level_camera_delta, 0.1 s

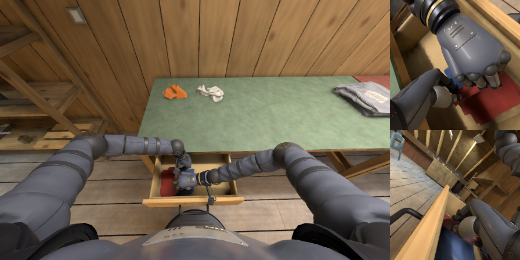R -91 735 184, -50 86 -2, -86 -50 -2, 0, tips 15 39 125, 22 54 127, 3 53 127, -12 48 122, -28 49 110. L -92 735 288, -50 86 -1, -86 -50 -3, 0, tips 17 -40 125, 22 -54 126, 8 -50 127, -12 -47 122, -28 -49 109. Base. Head 0 52. Camera 1453, 0 79 62, 100 0 0

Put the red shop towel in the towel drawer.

R515511500500500500500t505537480i497478490m501488494r500500500l500500500 L515510500500500500500t503463481i497521490m496513493r500500500l500500500 B500500500
